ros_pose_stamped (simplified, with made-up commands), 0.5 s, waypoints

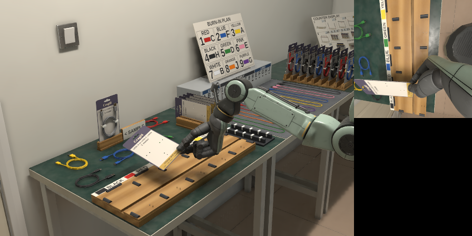R 568 306 108, 39 84 -38, -1 -41 -91, 0, tips 19 49 148, 22 63 150, 8 54 76, -13 52 67. Base. Camera -435 910 679, 80 -47 -37, -52 -85 -4
pose: {position: {x: 0.5679, y: 0.3058, z: 0.1084}, orientation: {x: -0.823, y: 0.111, z: -0.166, w: 0.533}}
gripper: {position: 0.0000}
thumb: {thumb_x: 0.0195, thumb_y: 0.0495, thumb_z: 0.1477}
index: {index_x: 0.0222, index_y: 0.0632, index_z: 0.1502}
middle: {middle_x: 0.0079, middle_y: 0.0539, middle_z: 0.0758}
ring: {ring_x: -0.0133, ring_y: 0.0516, ring_z: 0.0673}
base: {forward: 0.0000, left: 0.0000, turn_left: 0.000}

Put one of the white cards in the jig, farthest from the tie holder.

pose: {position: {x: 0.4838, y: 0.3899, z: 0.0934}, orientation: {x: -0.750, y: 0.164, z: -0.061, w: 0.638}}
thumb: {thumb_x: 0.0222, thumb_y: 0.0626, thumb_z: 0.1428}
index: {index_x: 0.0245, index_y: 0.0495, index_z: 0.1450}
middle: {middle_x: 0.0080, middle_y: 0.0539, middle_z: 0.0757}
ring: {ring_x: -0.0132, ring_y: 0.0516, ring_z: 0.0672}
